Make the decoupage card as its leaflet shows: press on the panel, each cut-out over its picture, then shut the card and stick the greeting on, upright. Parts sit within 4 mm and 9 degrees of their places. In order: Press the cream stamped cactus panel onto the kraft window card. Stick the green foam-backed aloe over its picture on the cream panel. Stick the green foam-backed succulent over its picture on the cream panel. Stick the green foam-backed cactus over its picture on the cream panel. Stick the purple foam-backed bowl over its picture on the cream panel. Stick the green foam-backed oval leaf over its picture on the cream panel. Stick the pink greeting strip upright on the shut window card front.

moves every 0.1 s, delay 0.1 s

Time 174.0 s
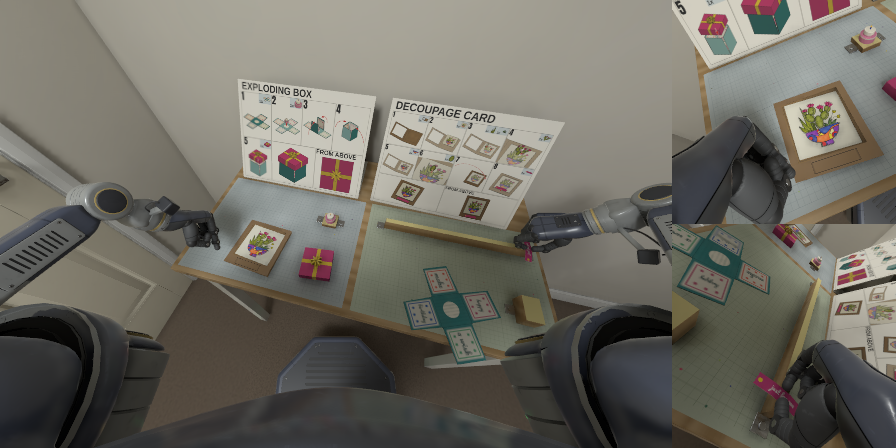C556 R628632322500600500403500525003t518533606i518558608m507545565r490542558l478541552e624569251 L420625319527589463473470408000t521456580i517453624m506456574r490460566l478462560e372562241 E500556

R486483499500504500500e502493488 L501506499501518494500
R474481497500506500500e502492480 L501506499501517493500
R462482497500509500500e501495475 L501506499501515494500
R453489496500512500500e499500473 L501504499500511496500
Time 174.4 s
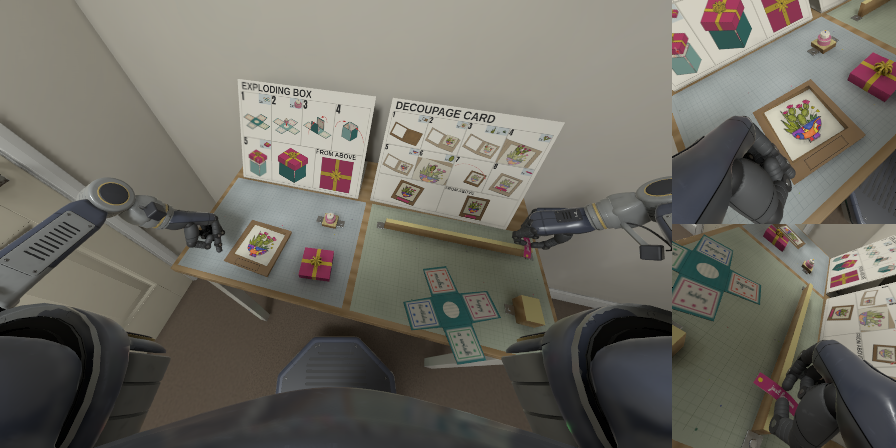C556 R622626322500600500405501531003t518533606i518558608m507545565r490542558l478541552e625567245 L420628319525587457447475419000t521456580i517453624m506456574r490460566l478462560e373568246 E500556

R449496495500514501500e498501475 L500502499500507497500
R447499495501514501500e497502477 L500500499500504499500
R446501495501514500500e497502482 L500500499
R445501496500515501500e498500488
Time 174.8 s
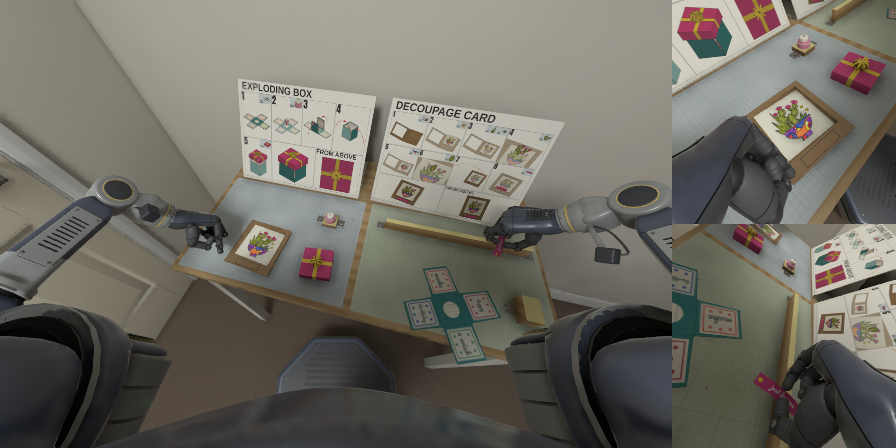C556 R597623320501600500414501551003t518533606i518558608m507545565r490542558l478541552e624566232 L421629319523586455436478426000t521456580i517453624m506456574r490460566l478462560e374570249 E500556

R446501496500515501500e500495494
R447501495500514500500e502491501
R446501495501514500500e503490509
R446501495501515500500
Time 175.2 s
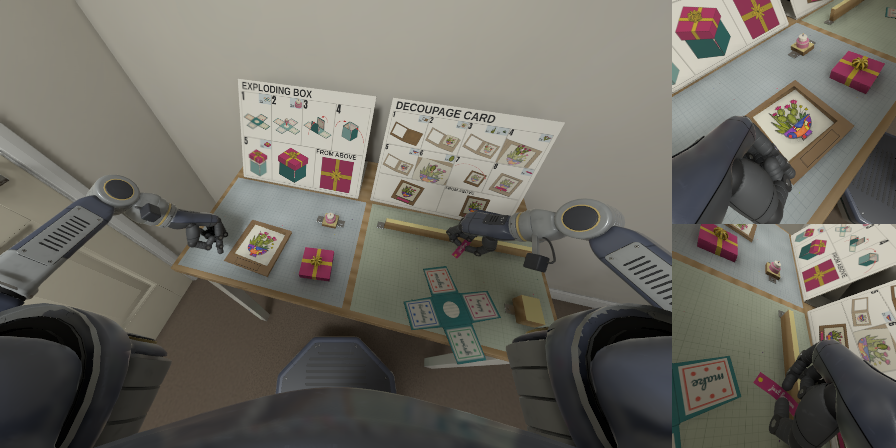C555 R577624318501600499426501567003t518533606i518558608m507545565r490542558l478541552e625564232 L421629319523586455436478426000t521456580i517453624m506456574r490460566l478462560e374570250 E500556

R446501495500515501500
R446502495500514501500
R446502495500514501500
R447501496501515500500
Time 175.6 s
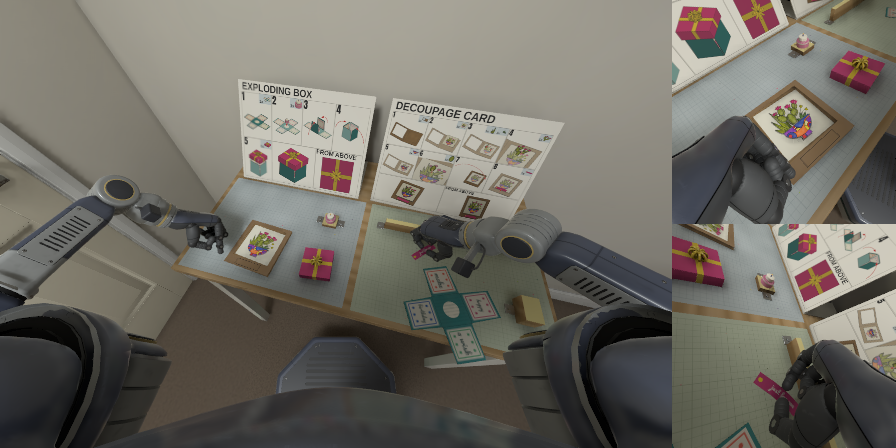C555 R552625316501600499441501581003t518533606i518558608m507545565r490542558l478541552e626565244 L421629319523586455436478426000t521456580i517453624m506456574r490460566l478462560e374570250 E500556

R448500497501516500500
R447500497501516500500
R447501497500515500500
R447501496500515500500e437535565
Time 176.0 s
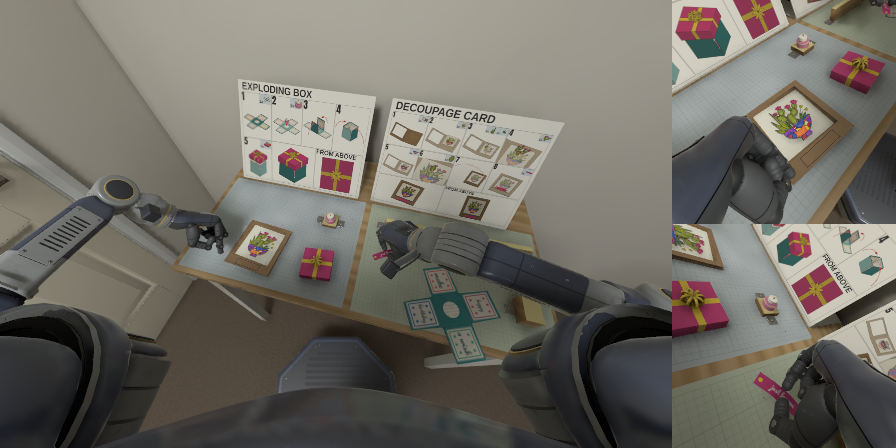C556 R525625314500600500463500593003t518533606i518558608m507545565r490542558l478541552e608591276 L421629319523586455436478426000t521456580i517453624m506456574r490460566l478462560e374570249 E500556

R447502496501515500500e429528558
R446502495501514500500e423522547
R446502494500514499500e421515536
R446501494500514499500e423508526
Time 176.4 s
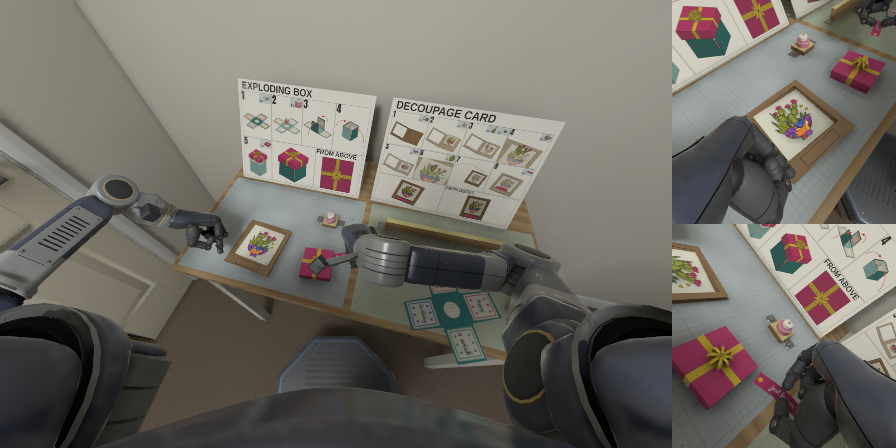C556 R502626313500600500485500599003t518533606i518558608m507545565r490542558l478541552e575600297 L421629318523586455436478426000t521456580i517453624m506456574r490460566l478462560e374570249 E500556

R446501494500514500500e427503517
R446502494501513501500e431497510
R447502494501513500500e435483513
R447501494500514500500e437471513
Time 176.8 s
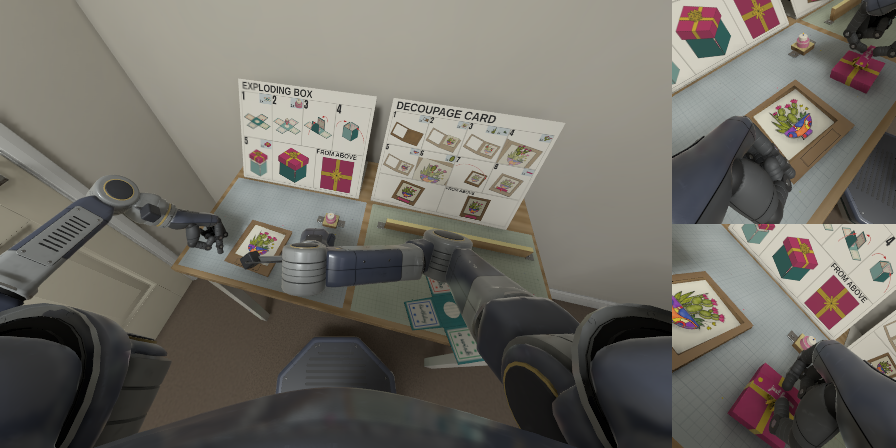C556 R478627311501600500507500600003t518533606i518558608m507545565r490542558l478541552e544598304 L421629318523586455436478426000t521456580i517453624m506456574r490460566l478462560e374570249 E500556

R447500495500514501500e439472504
R448503496500513501500e443481492
R450507498501511501500e448487484
R455513502501507501500e457489482
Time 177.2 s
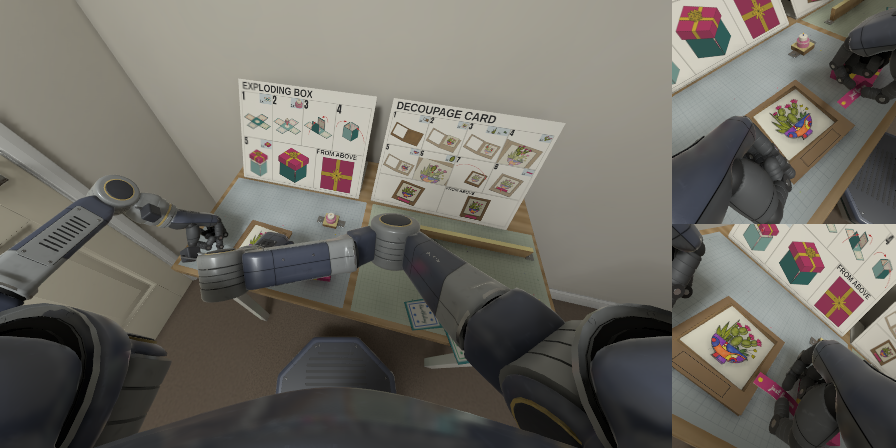C556 R455628309501600500528500596003t518533606i518558608m507545565r490542558l478541552e519589301 L421629318523586455436478426000t521456580i517453624m506456574r490460566l478462560e374570249 E500556

R461518506500504501500
R473517507
R485512506
R494506503
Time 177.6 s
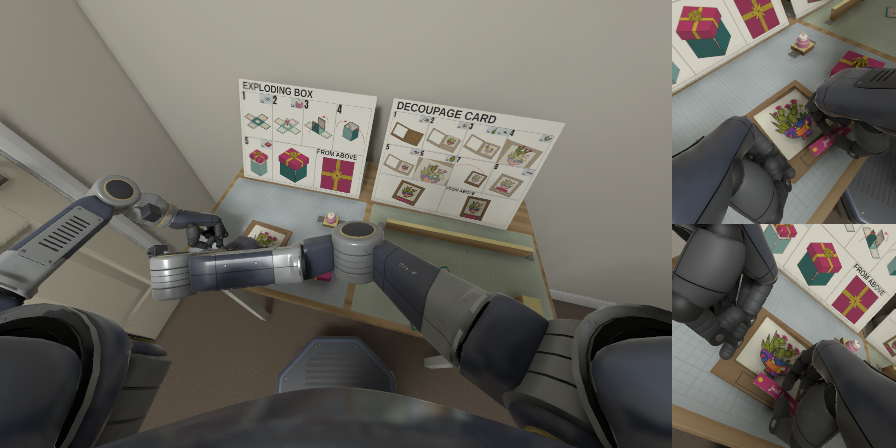C556 R441635311501600499534500594003t518533606i518558608m507545565r490542558l478541552e509586295 L421629319523586455436478426000t521456580i517453624m506456574r490460566l478462560e375570249 E500556

hold
R501500500
hold
hold
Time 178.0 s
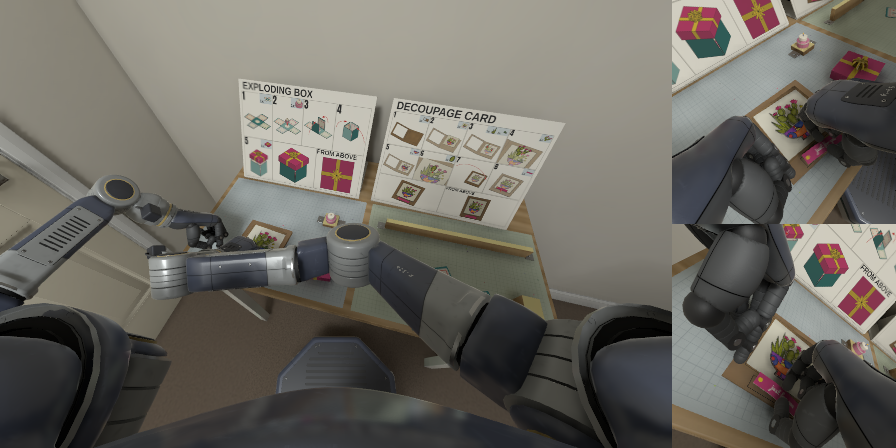C556 R438636312500600500533500594003t518533606i518558608m507545565r490542558l478541552e507586294 L421629319523586455436478426000t521456580i517453624m506456574r490460566l478462560e374570249 E500556

hold
R502500500
R503500500 L502499500
hold
hold
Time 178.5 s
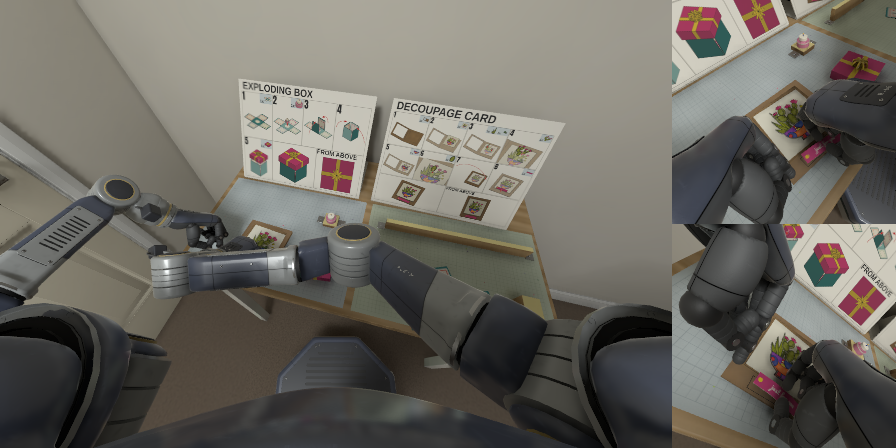C556 R439637312500600500533500594003t518533606i518558608m507545565r490542558l478541552e508586295 L421629319523586455436478426000t521456580i517453624m506456574r490460566l478462560e374570250 E500556

hold
R501501499500496500500 L504501498
R501504500500491500500 L508503496
R501505501500489500500 L513505495
